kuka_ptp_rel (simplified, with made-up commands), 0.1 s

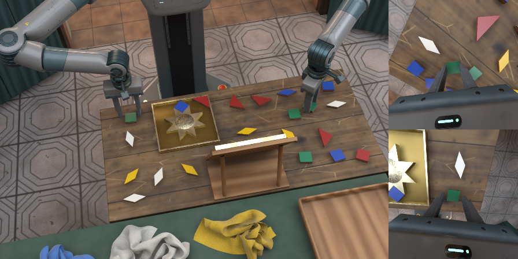R joints 85 54 -99 132 -101 82 -97, 443 -249 37, 0 0 -100, -8 -100 0, 57. L joints 87 65 -101 111 -96 77 -87, 532 397 22, 0 0 -100, 72 -70 0, 40. Torso joints 663. Base. Camera 1609 -151 1471, -59 7 -81, 18 98 -5

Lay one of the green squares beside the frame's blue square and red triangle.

L: PTP_REL {A1 0.68, A2 0.18, A3 0.34, A4 0.87, A5 0.01, A6 0.78, A7 1.66}
L: GRIP(36.2)
